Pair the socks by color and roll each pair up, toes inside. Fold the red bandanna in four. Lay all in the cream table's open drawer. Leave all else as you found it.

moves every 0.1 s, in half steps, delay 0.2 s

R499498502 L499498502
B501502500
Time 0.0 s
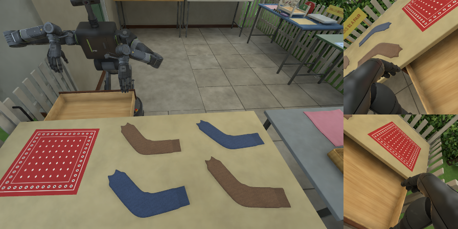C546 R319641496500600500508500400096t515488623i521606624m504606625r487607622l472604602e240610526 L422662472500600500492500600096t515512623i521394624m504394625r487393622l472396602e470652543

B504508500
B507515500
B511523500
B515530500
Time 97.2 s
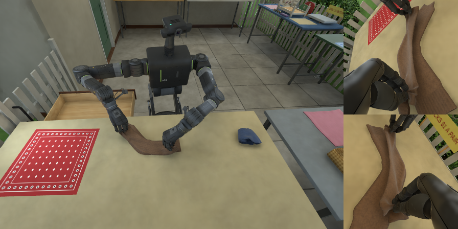C546 R435680397500600500565500424000t516542626i525553626m504551627r487547622l473549609e363638470 L501681370501600494599500511000t515461624i522447626m504449626r488453622l472451610e567656434

R511492515516500513500 L510514519506500500500
R513480499524500520500 L505504509
R514476491529500524500 L503500503
R518478481531500525500
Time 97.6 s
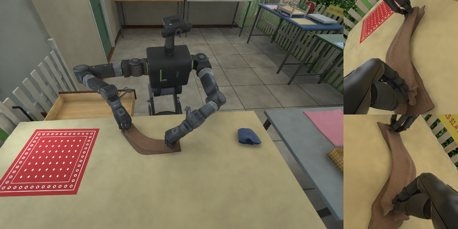C546 R437681402494600508565510424000t516542626i525553626m504551627r487547622l473549609e365637464 L503686375500600500599500511000t515461624i522447626m504449626r488453622l472451610e569659435

R521484478530500527500
R524488477530500527500
R525490475530500527500e566482410
R525496475529500524500e568482420
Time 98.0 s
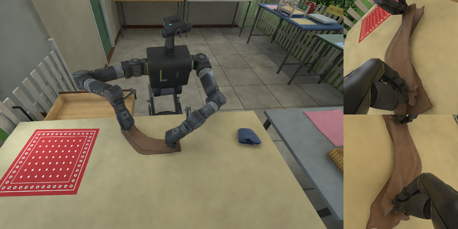C546 R440678399476593529560538429000t516542626i525553626m504551627r487547622l473549609e376635444 L503686375500600500599500511000t515461624i522447626m504449626r488453622l472451610e569659435

R525500475529500524500e569482428
R525510475528500526500e577492430
R525518475530500527500e580500435
R525524475530500527500e584500441
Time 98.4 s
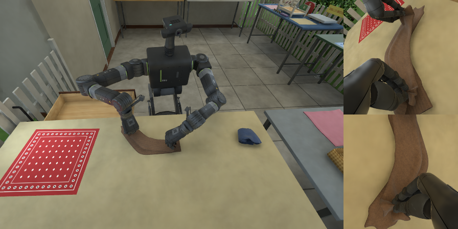C546 R444677394460578548551562440000t516542626i525553626m504551627r487547622l473549609e390632429 L503686375500600500599500511000t515461624i522447626m504449626r488453622l472451610e569659435

R522520477527498524500e579490452
R517510485516498515500e555488470
R506502496
hold
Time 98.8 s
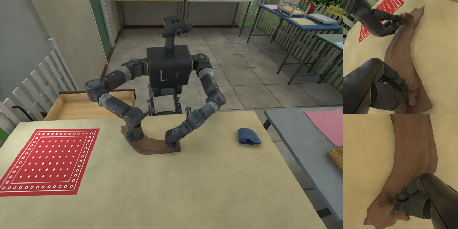C546 R449681389447558562538581456000t516542626i525553626m504551627r487547622l473549609e406631419 L503686375500600500599500511000t515461624i522447626m504449626r488453622l472451610e569659435

hold
hold
hold
hold
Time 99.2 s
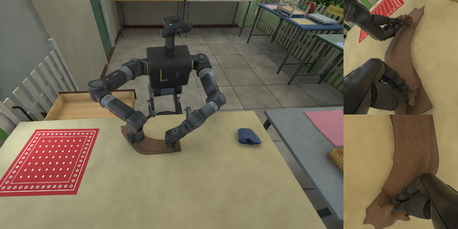C546 R449681389447558562537582456000t516542626i525553626m504551627r487547622l473549609e405630419 L503686375500600500599500511000t515461624i522447626m504449626r488453622l472451610e569659435

R504496501 L506498502
hold
hold
hold
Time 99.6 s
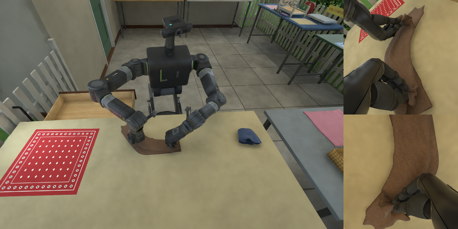C546 R449681389447558562538582456000t516542626i525553626m504551627r487547622l473549609e406630419 L503686375500600500599500511000t515461624i522447626m504449626r488453622l472451610e570659435

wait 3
Rt502525490i495485494l499501500 Lt502480492i498511495
Rt501513495i496493497m500501498r500508501l498508502 Lt501491496i498503498m500499498r499492501l499494501
Rt500492499i498509500m500516501r499519501l497518502 Lt501508500i499488500m500484501r499481501l498482501
Rt501478499i499518500m500520500r499525500l500523500 Lt500519500i499483500m500480500r500475500l499475500
Rt501475499i499520499m501516499r501518499 Lt500522501i500482499m500485499r501481500l501483499
Rt500482499m500510498r501510499 Lt500514500i500488499m500490498r501490499
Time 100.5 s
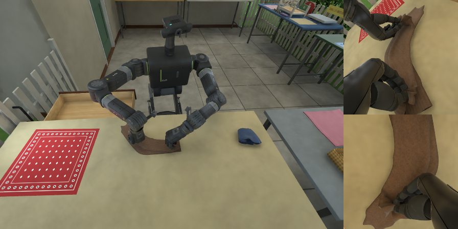C546 R449681389447558562538582456012t515536625i522561627m504564627r486564623l470565611e406630419 L503686375500600500599500511015t515467624i521438626m504436627r487436623l471434611e570659435

Rt500494499i500505499m500505499l501505499 Lt500505500m500495499l501495499
Rt500499500 Li500498500
hold
hold
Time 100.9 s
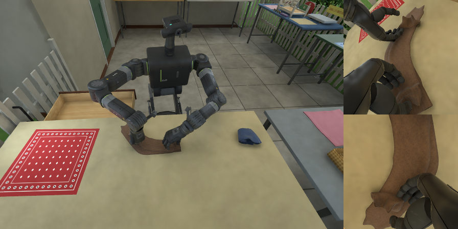C546 R449681389447558562538582456040t515519624i521574626m504574625r487574622l472576609e406630419 L503686375500600500599500511040t515481624i521426625m504426625r488426622l472424609e570659435

R504496500 L501496503
R513494488 L503488503496500500500
R521488478e534486485 L507478505494500500500
R525484475498500499500e535474488 L509470504492500499500
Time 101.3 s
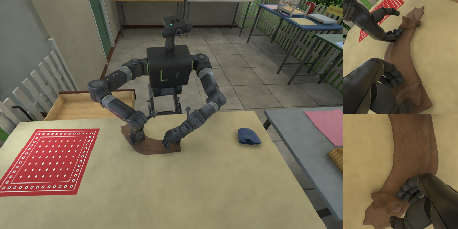C546 R450681387447558562538582456040t515519624i521574626m504574625r487574622l472576609e407630418 L503685375500600499599500511040t515481624i521426625m504426625r488426622l472423609e570659435

R521476480493500495500 L509464506487500499500
R509462495484500487500 L512452507479500498500
R494450509476500480500 L520442510474500496500
R487446516473500476500 L528440516473496498500
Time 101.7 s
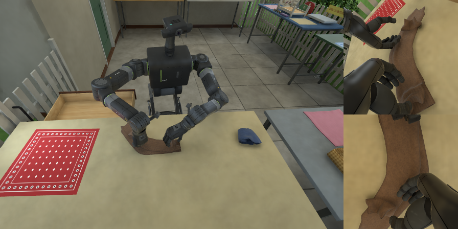C546 R454675383451565557542576450040t515519624i521574626m504574625r487574622l472576609e410626418 L506677376502599487599500511040t515481624i521426625m504426625r488426622l472423609e574658436

R487450521473500476500 L541446523479490498500
R486464525476500480500 L564458534493480502500e567494527
R481476527477500482500 L582466543502470505500e578498535
R477482530479502483500 L592470550506466507500e582502543
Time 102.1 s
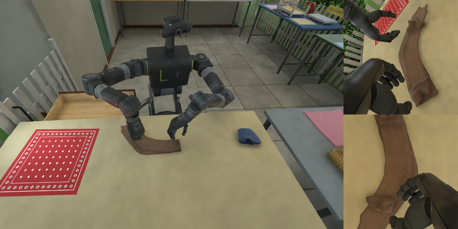C546 R451668386461581545553559439040t515519624i521574626m504574625r487574622l472576609e395623426 L513667379504597476598500518040t515481624i521426625m504426625r488426622l472423609e585656440

R477482532480502481500 L592472551507464505500e576500547
R477480532480500481500 L591470553507464505500
R475482531479500483500 L591470553507466505500
R475484531479500483500 L592472551509466506500
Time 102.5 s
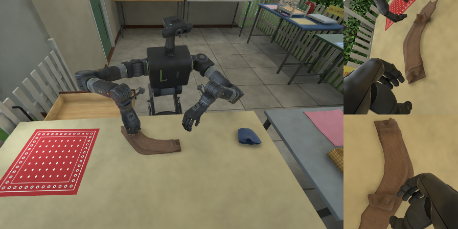C546 R446664392475592530560539430040t515519624i521574626m504574625r487574622l472576609e382625437 L535660392506598481589504546040t515481624i521426625m504426625r488426622l472423609e602656450

R477486530479500483500 L592474550509464506500
R480492529483500484500 L592478550509464506500
R479500526486500486500 L594482550507464505500
R479504526485500488500 L595486553507466505500
